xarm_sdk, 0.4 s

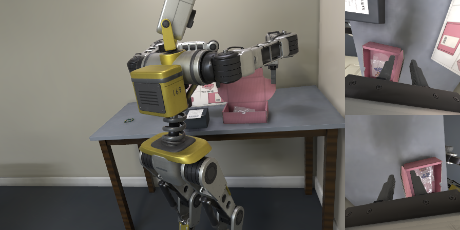R 581 -163 176, -2 3 -100, -94 -34 1, 36. L 486 102 177, 1 -4 -100, 94 34 0, 36. Base. Camera -717 -679 571, 67 66 -35, 64 -75 -17
right.set_servo_cartesian([580.7, -162.6, 176.0, 179.6, 1.9, -70.3])
right.set_gripper_position(280)
left.set_servo_cartesian([486.0, 101.6, 176.6, -179.8, 2.1, 110.0])
left.set_gripper_position(280)
base.move(0.0, 0.0, 0.0)

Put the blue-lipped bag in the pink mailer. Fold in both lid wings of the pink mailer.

right.set_servo_cartesian([581.0, -161.7, 176.0, 179.7, 1.9, -70.3])
right.set_gripper_position(2)
left.set_servo_cartesian([486.0, 101.6, 177.6, -179.8, 2.2, 110.1])
left.set_gripper_position(1)
